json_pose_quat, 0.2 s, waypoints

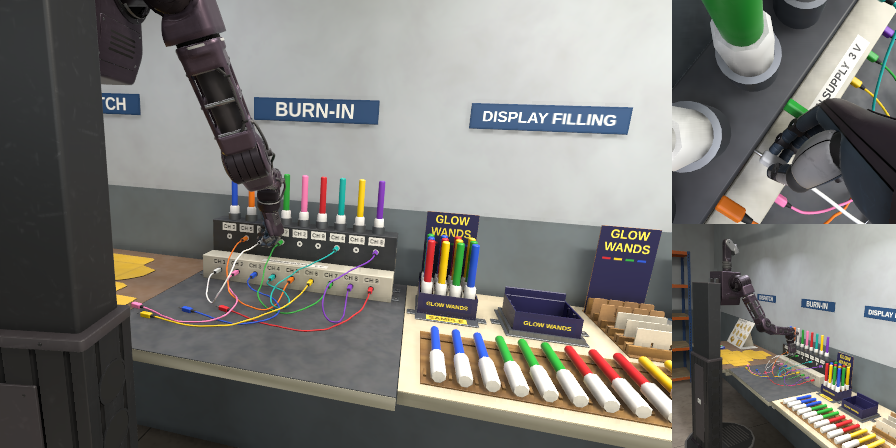R 506 -212 131, 34 59 -73, -10 -75 -65, 6, tips 11 29 104, 19 48 106, 6 48 106, -8 36 47, -18 35 43. Base. Camera -577 -445 421, 98 1 -20, 2 -100 5
{"arm": {"position": [0.506, -0.212, 0.131], "rotation": [0.337, -0.925, 0.104, -0.143], "gripper": 0.006, "thumb": [0.011, 0.029, 0.104], "index": [0.019, 0.048, 0.106], "middle": [0.006, 0.048, 0.106], "ring": [-0.008, 0.036, 0.047], "little": [-0.018, 0.035, 0.043]}, "base": [0.000, 0.000, 0.000]}

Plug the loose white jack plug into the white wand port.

{"arm": {"position": [0.512, -0.214, 0.131], "rotation": [0.337, -0.924, 0.103, -0.145], "gripper": 0.000, "thumb": [0.015, 0.054, 0.093], "index": [0.017, 0.035, 0.100], "middle": [0.005, 0.036, 0.100], "ring": [-0.008, 0.037, 0.047]}, "base": [0.000, -0.001, -0.001]}
